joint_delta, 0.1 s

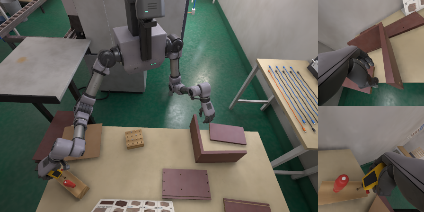R joints 25 40 81 -2 -97 68, 484 -655 967, 0 -6 -100, 11 -99 6, 29, tips -10 26 119, 22 64 124, 5 76 126, -13 73 122, -32 66 109. L joints 7 3 126 3 -96 2, 463 278 923, -1 -1 -100, -100 -1 1, 36, tips 15 -21 125, 23 -72 125, 5 -72 125, -13 -73 121, -34 -73 109. Torso joints 445. Base. Camera 891 -276 1855, -55 27 -79, 40 92 3

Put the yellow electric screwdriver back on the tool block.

R492493488494517506485t524551475i498473486m500477493r501491498l500500500 L500499499499500500499t499500500i500500500m500500500r500500500l500500500 B500500500
